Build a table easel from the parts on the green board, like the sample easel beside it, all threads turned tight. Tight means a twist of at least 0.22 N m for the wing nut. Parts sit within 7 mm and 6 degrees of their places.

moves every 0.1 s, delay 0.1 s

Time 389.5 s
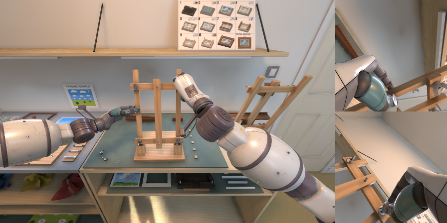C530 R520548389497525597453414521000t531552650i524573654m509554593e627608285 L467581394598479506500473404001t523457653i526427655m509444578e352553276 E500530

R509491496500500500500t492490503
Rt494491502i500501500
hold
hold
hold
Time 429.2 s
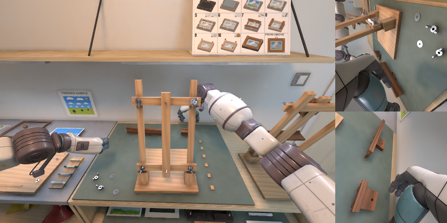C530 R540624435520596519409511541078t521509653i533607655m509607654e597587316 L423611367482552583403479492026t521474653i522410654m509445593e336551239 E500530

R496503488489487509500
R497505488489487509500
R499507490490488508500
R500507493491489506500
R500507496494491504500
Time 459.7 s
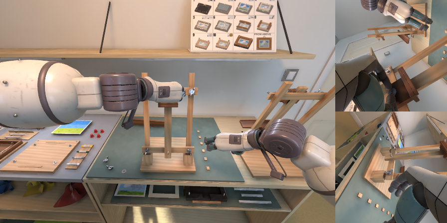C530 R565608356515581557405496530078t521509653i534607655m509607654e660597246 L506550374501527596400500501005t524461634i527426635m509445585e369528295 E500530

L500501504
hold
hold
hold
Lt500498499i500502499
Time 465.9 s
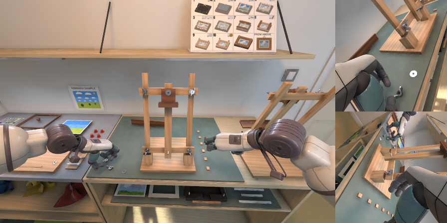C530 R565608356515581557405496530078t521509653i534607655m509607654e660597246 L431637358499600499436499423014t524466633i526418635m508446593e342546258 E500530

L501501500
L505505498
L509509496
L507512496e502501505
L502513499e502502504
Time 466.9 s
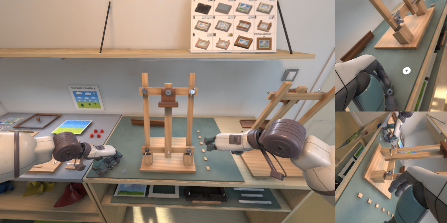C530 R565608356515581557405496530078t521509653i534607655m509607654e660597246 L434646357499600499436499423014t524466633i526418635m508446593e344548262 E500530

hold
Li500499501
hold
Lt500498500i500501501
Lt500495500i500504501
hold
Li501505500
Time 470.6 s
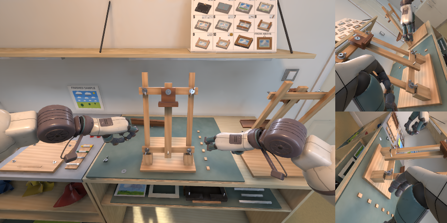C530 R565608356515581557405496530078t521509653i534607655m509607654e660597246 L463594356513587547413533464002t524459633i527428635m509445581e341539256 E500530

L531458496518506499500
L532458496519504499500
L533458498519502499500
L534459499519500500500
L535460501520499501500
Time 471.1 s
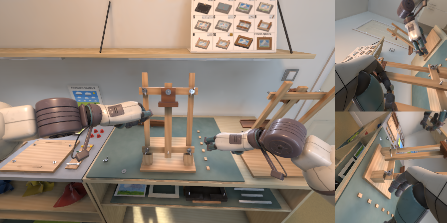C530 R565608356515581557405496530078t521509653i534607655m509607654e660597246 L481570356518567572411542484002t524459633i527428635m509445581e344541262 E500530

L537462503520497502500e521508537
L538465507519495503500e529505545
L538469511518494503500e534505548
L533478517516493503500e534508545
L527485522515493504500t502497499e534508540
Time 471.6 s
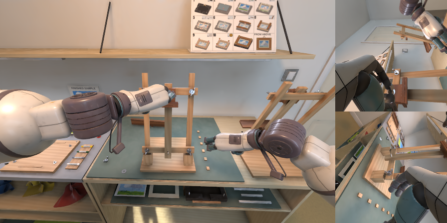C530 R565608356515581557405496530078t521509653i534607655m509607654e660597246 L500551360510540591410542491002t524459633i527428635m509445581e356545282 E500530

L517495522511494503500e525509528
L507501519507496502500
L501502511504498501500
hold
hold
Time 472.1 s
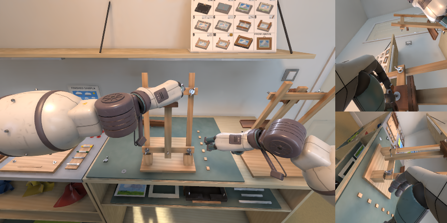C530 R565608356515581557405496530078t521509653i534607655m509607654e660597246 L505548369501526597409540490003t525459633i527428635m509445581e367549295 E500530

hold
hold
hold
hold
L500501501
hold
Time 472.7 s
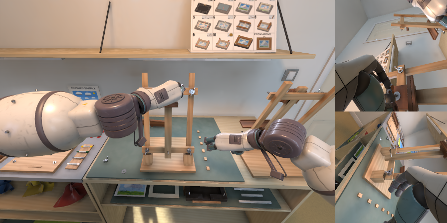C530 R565608356515581557405496530078t521509653i534607655m509607654e660597246 L505548369501526597409540490003t525459633i527428635m509445581e367549295 E500530

hold
hold
L501501506
L501502512
L501502510
L500501504500499500500
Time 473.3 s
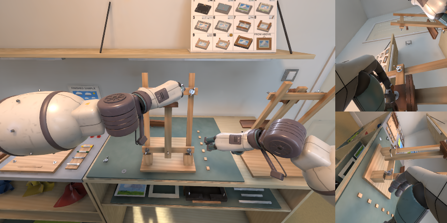C530 R565608356515581557405496530078t521509653i534607655m509607654e660597246 L506549372501526597409540490003t525459633i527428635m509445581e368550296 E500530

hold
hold
hold
hold
hold
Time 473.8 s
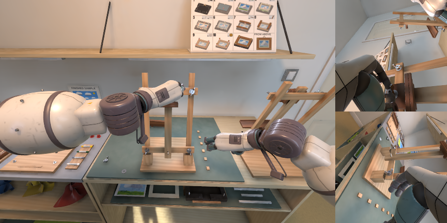C530 R565608356515581557405496530078t521509653i534607655m509607654e660597246 L506549373500526597409540489003t525459633i527428635m509445581e368550296 E500530

L500501501499501500500
L501500502
hold
L501500501
L500502501
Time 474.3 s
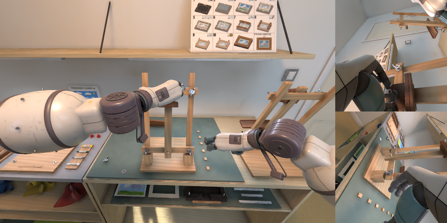C530 R565608356515581557405496530078t521509653i534607655m509607654e660597246 L506549373501527596409540490003t525459633i527428635m509445581e368550296 E500530

hold
L498501500
L498499501
hold
L501499501
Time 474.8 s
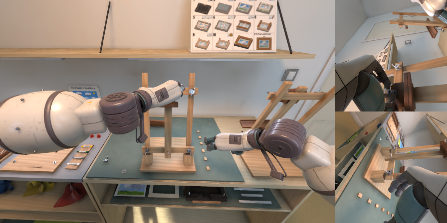C530 R565608356515581557405496530078t521509653i534607655m509607654e660597246 L506550374501527596409540490002t525459633i527428635m509445581e368550296 E500530

hold
L501500501
hold
L500500500
hold
L500501501
hold
L500500502
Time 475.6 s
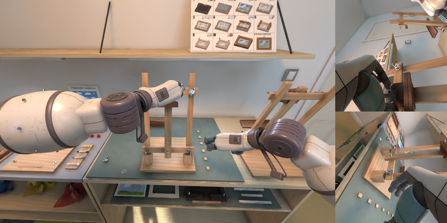C530 R565608356515581557405496530078t521509653i534607655m509607654e660597246 L506550374501527596409540490002t526459633i527428635m509445581e368550296 E500530

hold
Lt499497499
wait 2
L500500501500503511500e498477499
L501500501501506521500
L501500501500507525500e502447498
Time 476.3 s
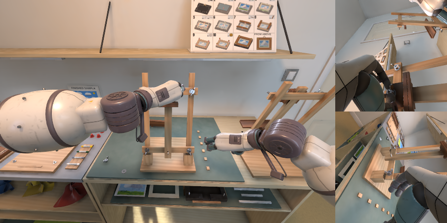C530 R565608356515581557405496530078t521509653i534607655m509607654e660597246 L506550374501526596405530493002t525459633i527428635m509445581e368542296 E500530

L501500501499506523500
L500499501499504515500
L500500501
hold
hold
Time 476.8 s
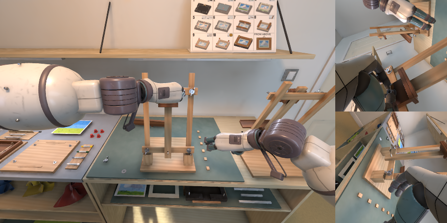C530 R565608356515581557405496530078t521509653i534607655m509607654e660597246 L506550374501526597400504500003t525459633i527428635m509445581e369529295 E500530

Lt499498499
Lt500499500i500501500
L500500500t500501500i500499500
hold
Lt500501500i500499500
Lt500501500i500499500
Lt500503500i500497500
Lt500508500i499491499m500501504
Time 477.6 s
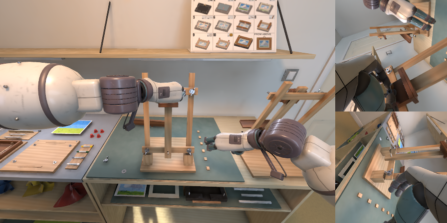C530 R565608356515581557405496530078t521509653i534607655m509607654e660597246 L506550374501527596400504500005t525461633i527426635m509445581e369528295 E500530

Lt499507500i499492500m500500507
Lt499503500m500500508
Lm499500507
Lm499500505
L500500498
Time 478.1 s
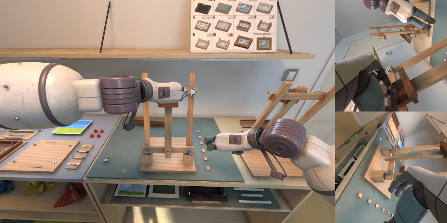C530 R565608356515581557405496530078t521509653i534607655m509607654e660597246 L506550374501527596400504500015t524467633i526418635m509446590e369528295 E500530

L500497489m500500502
L500494478e497493495
L500491472e497490494
L500492473
L500497483
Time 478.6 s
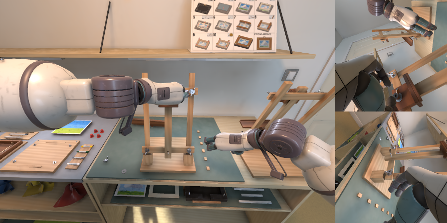C530 R565608356514581557405496530078t521509653i534607655m509607654e660597246 L506547364501527596400504500015t524466633i526418635m508446593e367525293 E500530

L500497495
hold
hold
hold
Lt500503505i499495507m500500505
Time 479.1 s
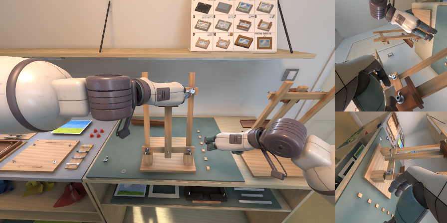C530 R565608356515581557405496530078t521509653i534607655m509607654e660597245 L506546362501527596400504500015t524466633i526418635m508446593e367525292 E500530

Lt500515515i500480517m499498524
Lt499532519i503464518m499473550
Lt501540513i505463510m500433554
Lt499532505i506478503m502435536
Lt498517499i506493500m502452512
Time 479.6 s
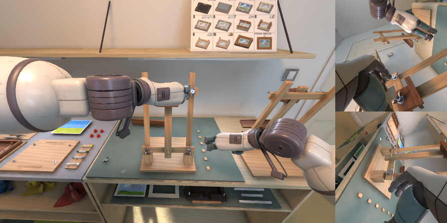C530 R565608356515581557405496530078t521509653i534607655m509607654e660597246 L506546362501527596400504500092t524503653i529377655m507404651e367525292 E500530

Lt497506499i504495499m501478500
Lt498502499
Lt499495501i501499500m500499499
R507500497499500498500 L497499496499500498500t500491501i500507501m500506500
R517500494498501496500 L493497491496500494500t500489501i500511501m500510500
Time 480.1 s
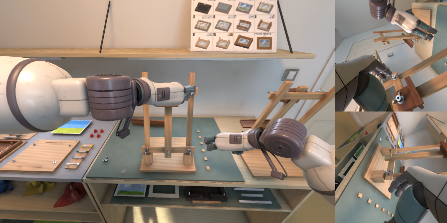C530 R566608355515581557405497530078t521509653i534607655m509607654e660596245 L506546362501527596400505500115t521508653i534373655m509373654e366525292 E500530

R528500489498502493500 L484497487494499489500t500489500i500511500m500511500
R535501486497502490500 L473498487493499486500t500490500i500510499m500511500
R539501484495502488500 L464501491492498486500t500494500i500510500m500511500e465518461
R539501483494503488500 L459502494492498486500t500495500i500504500m500505500e465516455
R540501484495503489500 L458504498492498486500t500495500i500504500m500505500e468515453
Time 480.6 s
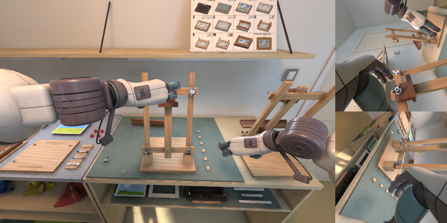C530 R583609349529580552406513532078t521509653i534607655m509607654e667585238 L494546357506538592403525496087t522496653i533389655m509388654e356532281 E500530

R540503483495502489500 L457507500491498486500t500494500i500502500m500502500
R534501486495501492500 L458505502491498487500t499500500i500499500m500501500
R525501489496501495500 L458507504491497487500t500499500i500502500m500502500
R514501495 L459508506491496487500t500490500i500506500m500505500
R505501499 L459510507491496487500t501500500i501500500m500501500
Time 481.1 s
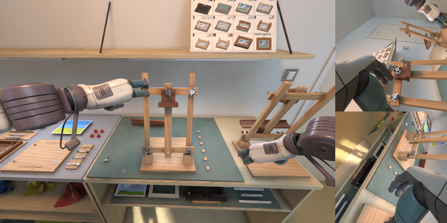C530 R600609342542579545410529533078t521509653i534607655m509607654e674567228 L471550357513550586413547486080t521491653i533392655m509391654e341540256 E500530

R501500500 L462510508491496487500t500501500i501500500m500501500
R500500500500500499500 L464511510490496487500t500505500i500498500m500499500
L468511511490495487500
L472512512490494487500
L477513512489494488500
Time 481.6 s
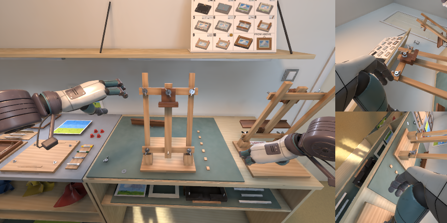C530 R601609342543578545410530533078t521509653i534607655m509607654e675565227 L453556361520561577429563469078t521491653i534393655m509393654e336544239 E500530

L482514514488494488500
L487513514489494489500
L492513513490494490500
L495510511493495492500
L498507508495496495500
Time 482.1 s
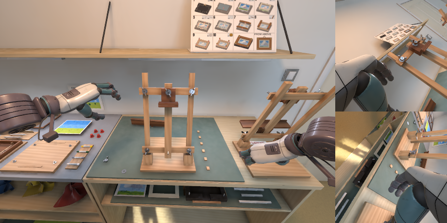C530 R601609342543578545410530533078t521509653i534607655m509607654e675565227 L445563368527570566447568449078t521491653i534393655m509393654e335546238 E500530

L499504504497497497500e502498505
L500501501
hold
hold
hold
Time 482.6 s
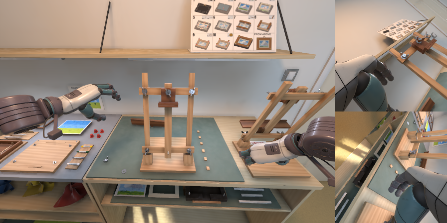C530 R601609342543578545410530533078t521509653i534607655m509607654e675565227 L445565369527571564451568445078t521491653i534393655m509393654e336546239 E500530

hold
B501501500
B508505500
B518512500
B529520499
B538527499
B544531499
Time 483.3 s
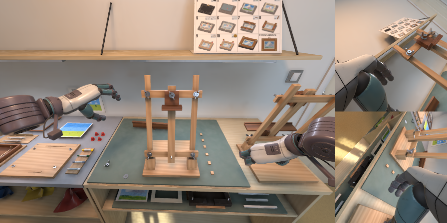C530 R601609342542578546410529533078t521509653i534607655m509607654e675565226 L445564369527571565451568445078t521491653i534393655m509393654e336546238 E500530

B547533500
B546532500
B542529499
B535525499
B526518499
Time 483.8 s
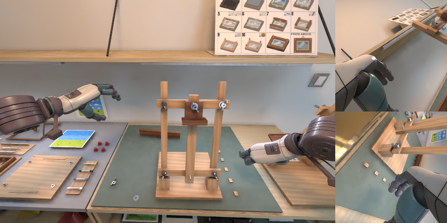C530 R601609342543578545410530533078t521509653i534607655m509607654e677565225 L445565369527571564451568445078t521491653i534393655m509393654e337546237 E500530

B515511500
hold
hold
hold
hold
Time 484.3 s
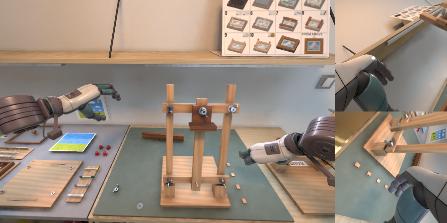C530 R601609342543578545410530533078t521509653i534607655m509607654e675566228 L445565369527571565451568445078t521491653i534393655m509393654e335546240 E500530

hold
hold
hold
hold
L501503503497498497500
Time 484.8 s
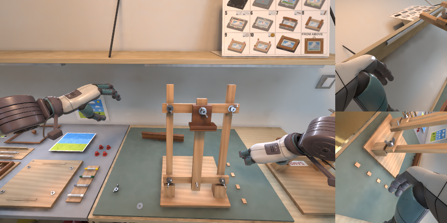C530 R601609342543578545410530533078t521509653i534607655m509607654e675565227 L445565369527571564451568445078t521491653i534393655m509393654e336546239 E500530

L501509510493496494500
L504515516490493492500
L507518519488491490500
L511518520487490490500
L514518520487490490500
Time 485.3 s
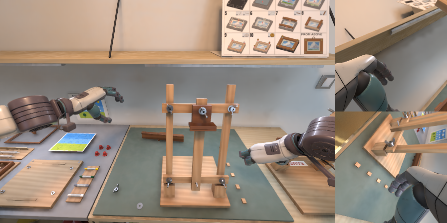C530 R601609342543578545410530533078t521509653i534607655m509607654e675565227 L448573377531578554470562428078t521491653i534393655m509393654e339549249 E500530

L517518520487490491500
L519519521488489492500
L522519521488488493500e519507539
L524520522487488494500
L526519522487487494500
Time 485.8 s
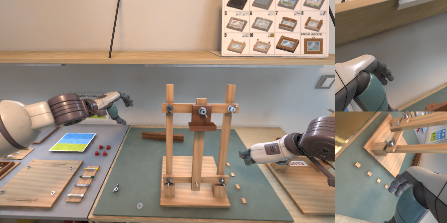C530 R601609342543578545410530533078t521509653i534607655m509607654e675565227 L457582386534584542492547412078t521491653i534393655m509393654e345553264 E500530

L527520522487487495500
L528520522488486496500
L529521522488486496500e534506543
L529521521488486497500e537504542
L529520520488485498500e539504540
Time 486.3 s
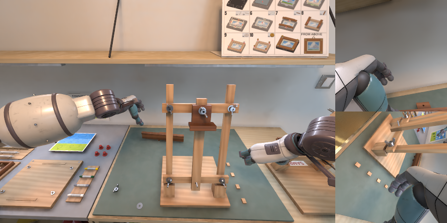C530 R601609342543578545411530533078t521509653i534607655m509607654e675565227 L473595398533590528521522405078t521491653i534393655m509393654e365557291 E500530

L529519519489485499500e542505539
L529519519489485500500e544505537
L528519519490484500500e546505535
L528518518490484500500e548504533
L526519516490484501500e548504530
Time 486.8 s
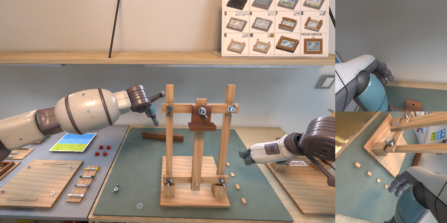C530 R601609342543578545411530533078t521509653i534607655m509607654e675566227 L486604407529594519545504411078t521491653i534393655m509393654e383560307 E500530

L524516515491483502500e549502527
L521515513492483503500
L519516511492483503500
L515516509493483504500
L512514507493483504500
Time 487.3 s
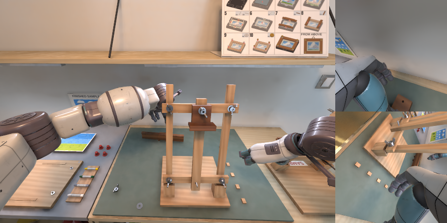C530 R601609342543578545411530533078t521509653i534607655m509607654e675565227 L498613414521597510570492429078t521491653i534393655m509393654e408562321 E500530

L509512505494483504500
L507512503494482504500e538499510
L503511501495482505500
L501511499495483506500
L499513498495483506500
